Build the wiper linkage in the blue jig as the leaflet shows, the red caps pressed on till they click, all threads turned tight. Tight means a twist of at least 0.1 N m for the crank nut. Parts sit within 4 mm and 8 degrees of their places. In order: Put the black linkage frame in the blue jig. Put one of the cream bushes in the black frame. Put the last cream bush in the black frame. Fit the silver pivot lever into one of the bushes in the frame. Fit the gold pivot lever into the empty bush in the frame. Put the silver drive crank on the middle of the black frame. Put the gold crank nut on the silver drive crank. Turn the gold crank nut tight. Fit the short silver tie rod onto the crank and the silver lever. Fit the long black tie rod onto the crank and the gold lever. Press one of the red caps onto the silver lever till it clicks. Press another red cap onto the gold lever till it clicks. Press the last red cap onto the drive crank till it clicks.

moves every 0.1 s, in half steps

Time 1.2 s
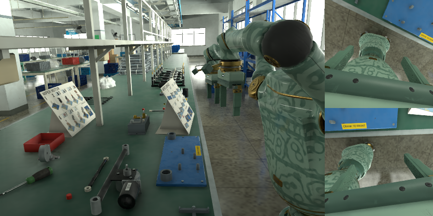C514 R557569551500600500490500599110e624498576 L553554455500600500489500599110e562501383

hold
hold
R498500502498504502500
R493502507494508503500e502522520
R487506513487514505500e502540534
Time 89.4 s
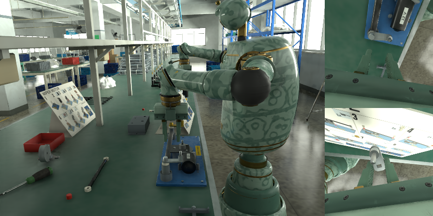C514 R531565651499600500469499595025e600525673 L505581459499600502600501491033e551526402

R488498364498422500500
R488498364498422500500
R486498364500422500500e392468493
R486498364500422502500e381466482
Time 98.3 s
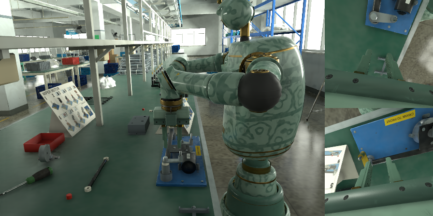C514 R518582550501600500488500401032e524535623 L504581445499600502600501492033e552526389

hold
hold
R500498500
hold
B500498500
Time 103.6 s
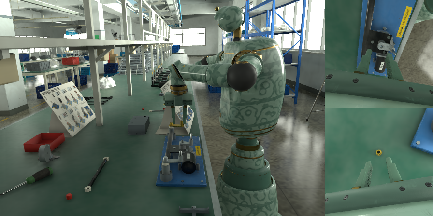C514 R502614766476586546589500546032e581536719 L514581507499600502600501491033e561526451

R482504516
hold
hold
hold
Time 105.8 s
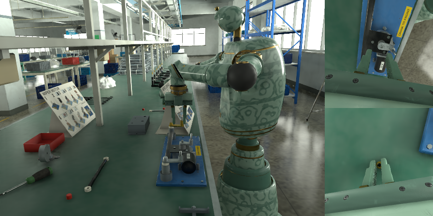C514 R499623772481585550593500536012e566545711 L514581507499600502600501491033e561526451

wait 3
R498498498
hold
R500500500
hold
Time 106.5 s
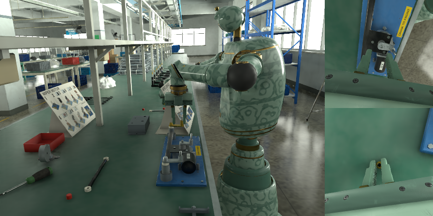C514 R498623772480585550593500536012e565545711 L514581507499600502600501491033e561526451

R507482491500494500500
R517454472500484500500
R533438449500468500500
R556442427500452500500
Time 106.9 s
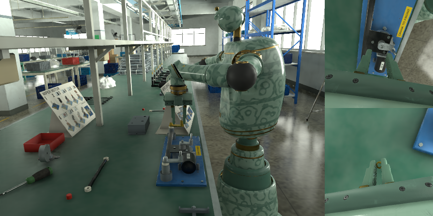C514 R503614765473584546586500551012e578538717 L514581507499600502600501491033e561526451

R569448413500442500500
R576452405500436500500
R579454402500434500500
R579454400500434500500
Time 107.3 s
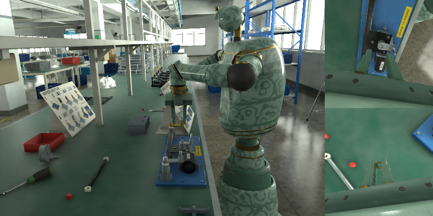C514 R519604745455584530555500584012e605525722 L514581507499600502600501491033e561526451

R579452400498434498500e609448481
R579452400500434498500e603452472
R573454397500434500500e592452467
R565456394500436500500e576456466
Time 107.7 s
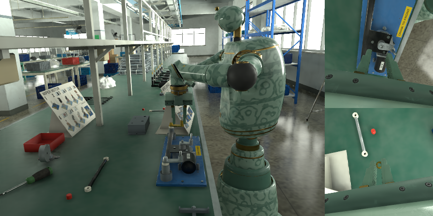C514 R535594724447585507511499599012e626514717 L514581507499600502600501491033e561526451

R552458391498434500500e557468470
R534460387498434500500e540482478
R516462381500434500500e519496490
R501464377500434500500e498506502
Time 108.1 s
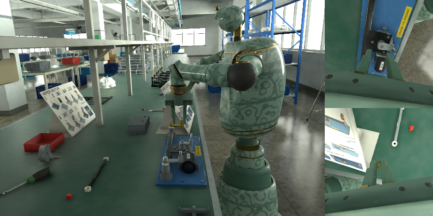C514 R541585701450585482465499594012e636510712 L514581507499600502600501491033e561526451

R487466374498434500500e470514517
R475468371498432500500e447524529
R471466370500432500500e426532537
R471468370500434500500
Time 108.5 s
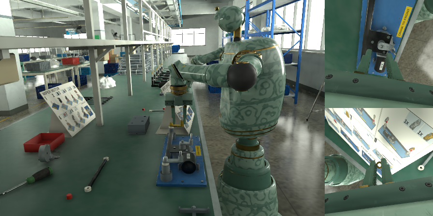C514 R536578674464585461425499567012e626514717 L514581507499600502600501491033e561526451

R471466374500436500500
R471468376500436500500
R471468376500436500500
R470468378498436500500
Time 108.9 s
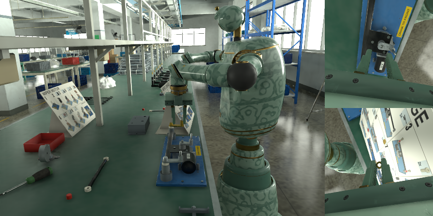C514 R530572647487585449403500526012e598525722 L514581507499600502600501491033e561526451

R478472401498448500500
R489484447500472502500
hold
hold
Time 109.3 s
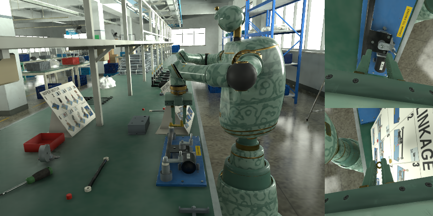C514 R527569637495585448400499507012e580531719 L514581507499600502600501491033e561526451

hold
hold
hold
B500507499
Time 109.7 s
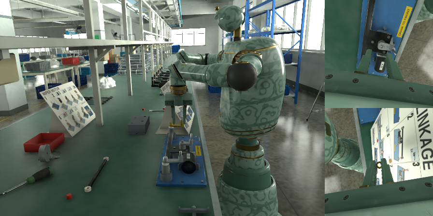C514 R527569637495585447400499508012e580531719 L514581507499600502600501491033e561526451

B501519499
B502529498
B502531498
B501522499
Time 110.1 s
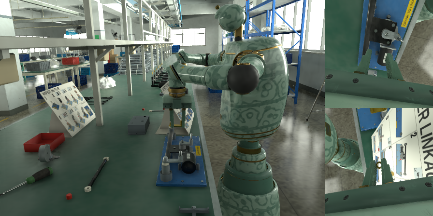C514 R526569625495585448400499508012e579531709 L512581496499600503600501491033e559526441

hold
R503500508498500500500
R501500506
hold
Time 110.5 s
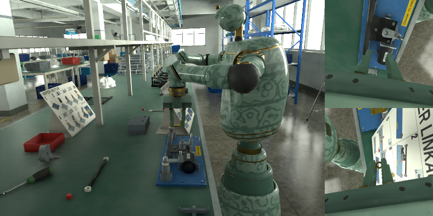C514 R526569626495585447400500508012e579531707 L512581496499600502600501491033e558526439

hold
hold
hold
hold
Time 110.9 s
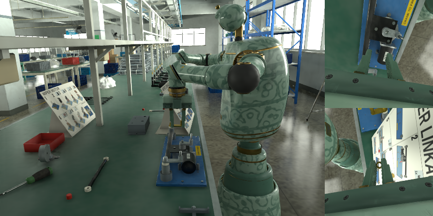C514 R526569626495585447400500508012e579531707 L512581496499600502600501491033e559526439

hold
R502500446
R503500394
R504500368
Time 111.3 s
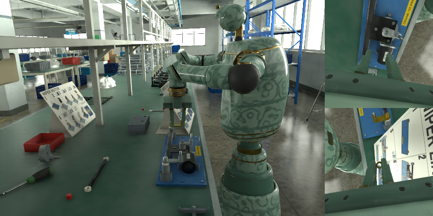C514 R526569611495585447400500508012e569533703 L512581496499600502600501491033e559526439

R504502368500500500500
R505510372
R505518378
R504532382
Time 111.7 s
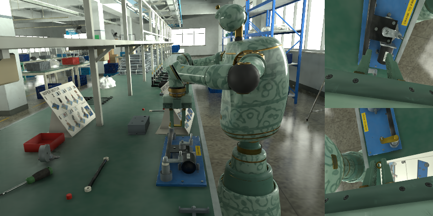C514 R527572585495585448400500508012e545538686 L512581496499600502600501491033e558526439

R504546388
R503562394500500500500
R503574398
R502582404
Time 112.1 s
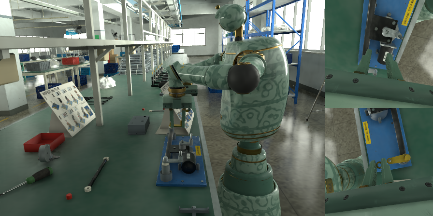C514 R528586562496585448400500508012e532548666 L512581496499600502600501491033e558526439

R502590406
R502592406
R502594406498500500500
R502594406
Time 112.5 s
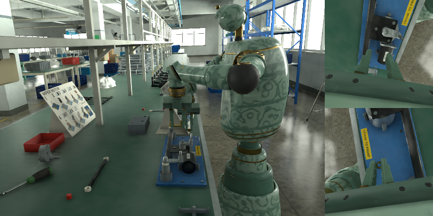C514 R529606542497585447400501507012e532562646 L512581496499600502600501491033e558526439

R503586414
R504554446500502502500
R502520480
hold
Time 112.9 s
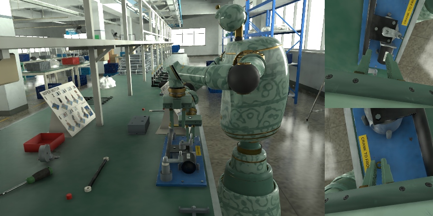C514 R529615532495585447400500508012e535569635 L512581496499600502600501491033e558526439

hold
R504506500
R506510501
R506512501
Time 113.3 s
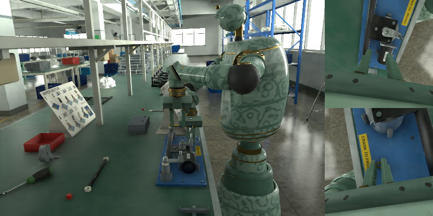C514 R530616532496585447400500508012e535570635 L512581496499600502600501491033e558526439

R502512500
R500512500
R500512500
R502510500
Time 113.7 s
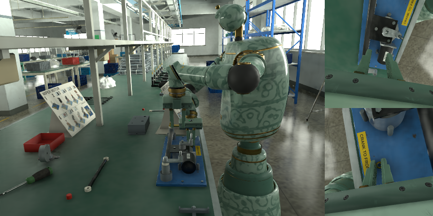C514 R530619532496585447400500508012e536571635 L512581496499600502600501491033e558526439

R502506500498500500500
hold
hold
R500502500502500500516
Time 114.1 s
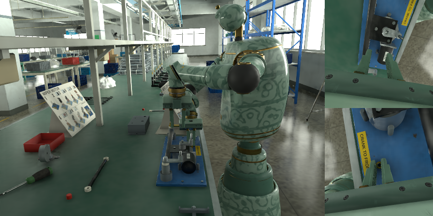C514 R530619532496584446400500508012e537572635 L512581496499600502600501491033e558526439

hold
hold
hold
R500494502
R500468502
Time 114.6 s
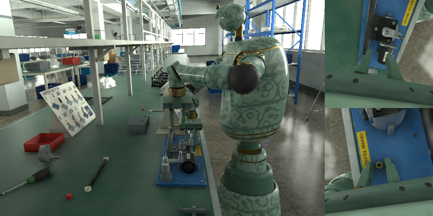C514 R530619532496585447400500508028e536571635 L512581496499600502600501491033e558526439

R500436502
R497410508
R492396515 L503502506500496500500
R483392524e468440519 L520520542500470500500
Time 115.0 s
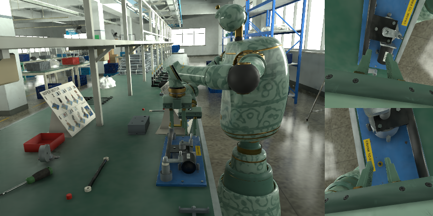C514 R529602534495585447400500508028e530562636 L512581496499600502600501492033e558526439

R477398532 L536540580498444500500
R467410545 L542552597498432500500
R458420558 L542558597498428500500
R449432569 L543564593500426498500
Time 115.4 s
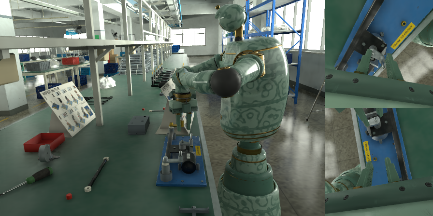C514 R522583543495585447400500509028e526550644 L520591514499600500593501536033e545530446

R444440577498498500500 L541570589500428498500
R439446580 L540574585500428500500
R442450578 L536572578500432500500
R465468549 L523546549500456500500
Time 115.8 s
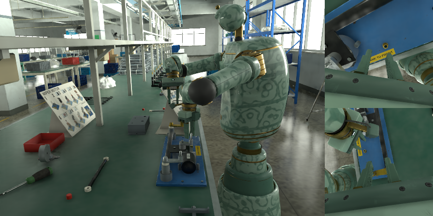C514 R509571560496584446400500508028e527542659 L528607532500600499563501578033e530540461

R488488517 L508516517
L502500500502498500500
hold
hold
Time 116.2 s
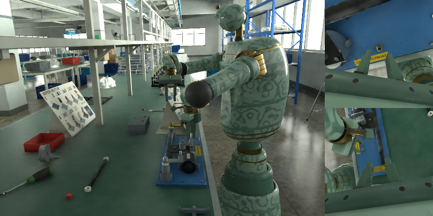C514 R507570562496585447400500508028e528541660 L529609534500600500557500582033e529541463

R502500500 L500500500
hold
R504500498
hold
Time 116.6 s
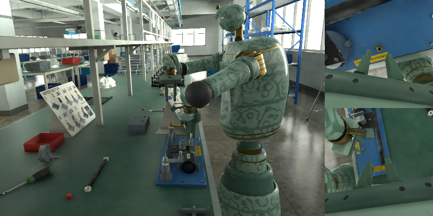C514 R508570562496585447400500508028e528541660 L529609535500600500557500582033e529541463

hold
hold
R500500500 L502526500
L502552502
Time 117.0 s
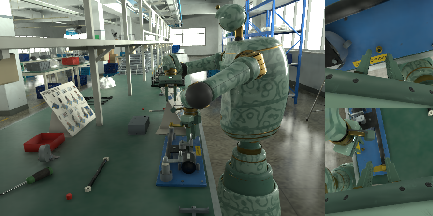C514 R508570562496585447400500508028e528541660 L529613535500600500557500582033e529543463

L502552502
L502534500
L502518500
hold
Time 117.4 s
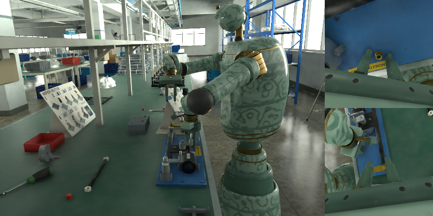C514 R508570562496585447400500508028e528541660 L529620535500600500557500582033e530548464

hold
L500498498500500500467
hold
hold
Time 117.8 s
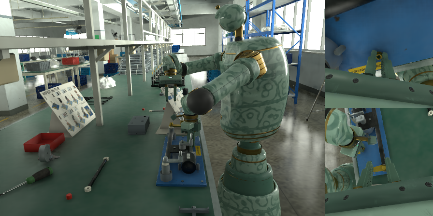C514 R508570562496585447400500508028e528541660 L529619535500600500557500582012e530548464

hold
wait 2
L499470494500488500500
L493440485500472500500
L489434473500452500500
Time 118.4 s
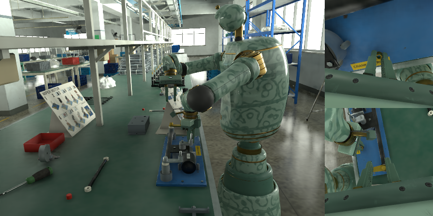C514 R508570562496585447400500508028e528541660 L528613533500600500549500587012e530544462

L486442464500434500500
L482446458498426500500
L480448456498424500500
L480454456500424500500
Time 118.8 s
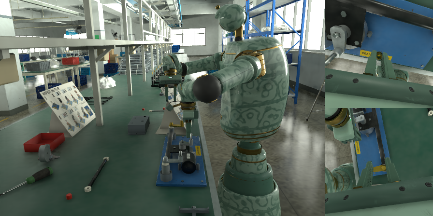C514 R508570562496584447400500508028e528541660 L525601525500600500500500600012e535534454

L481462454500424500500
L479472448498424500500
L476482443498424500500
L474492439500424500500
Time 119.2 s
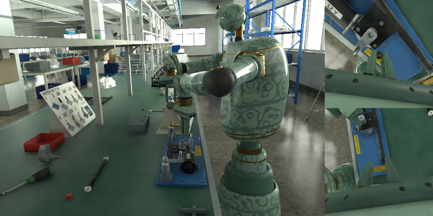C514 R508570562496584447400500508028e528541660 L520595514500600500446500584012e544529446

L476498441500428500500
L484500462498456500500
L495500485498484500500
hold
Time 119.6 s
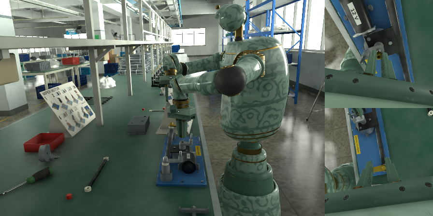C514 R508570562496585447400500508028e528541660 L516595505501600500420500561012e550528443

hold
hold
hold
L500502502502500502500
L500508502
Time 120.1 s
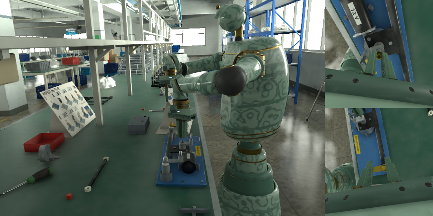C514 R508570562496585447400500508028e528541660 L516595506500600500421500561012e550528443

L500510500
L502510500500500502500
L502512500
L502512500
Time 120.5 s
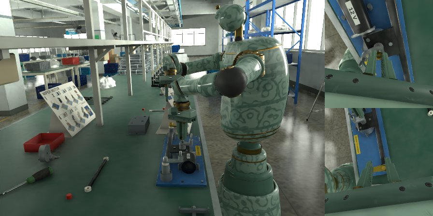C514 R508570562496585447400500508028e528541660 L516598506499600500421499561012e551529443

L500510500
L500510502
hold
L502500502
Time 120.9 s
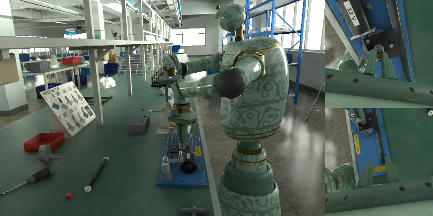C514 R508570562496585447400500508028e528541660 L516600505499600500420499561012e550530443

hold
hold
L502498502500548500500
L502498502500594500500
